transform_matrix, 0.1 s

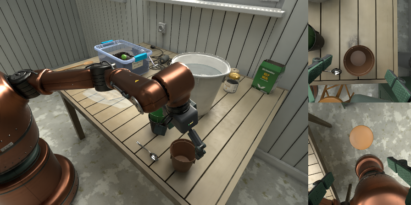R 508 48 387, 0 0 -100, 0 -100 0, 138. L 818 512 149, 7 26 -96, 97 -26 0, 138. Camera 995 172 602, -54 57 -61, 72 69 1
right matrix: 1.000 0.000 -0.002 0.508 0.000 -1.000 0.001 0.048 -0.002 -0.001 -1.000 0.387; gripper: 0.138
left matrix: 0.249 0.966 0.066 0.818 0.932 -0.257 0.256 0.512 0.264 -0.002 -0.964 0.149; gripper: 0.138

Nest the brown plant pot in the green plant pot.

right matrix: 1.000 0.000 -0.001 0.508 0.000 -1.000 0.001 0.048 -0.001 -0.001 -1.000 0.386
left matrix: 0.249 0.966 0.065 0.819 0.932 -0.257 0.256 0.517 0.264 -0.003 -0.965 0.113
